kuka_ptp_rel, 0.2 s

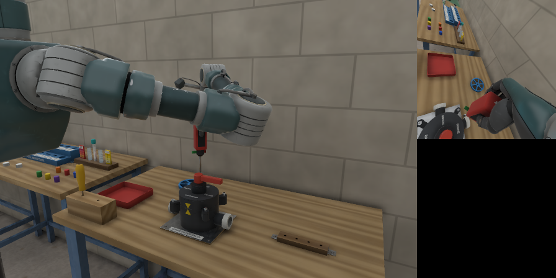R joints 67 46 -59 98 78 -70 0, 582 -108 319, -4 1 -100, 70 71 -2, 37, tips 15 19 124, 20 70 125, 3 71 125, -12 65 122, -28 66 109. Torso joints 841. Base. Camera -266 -640 538, 84 49 -24, 50 -87 -1

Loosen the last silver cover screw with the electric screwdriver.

PTP_REL {A1 0.29, A2 -2.00, A3 -2.81, A4 0.27, A5 -2.17, A6 1.93, A7 2.83}
GRIP(21.5)
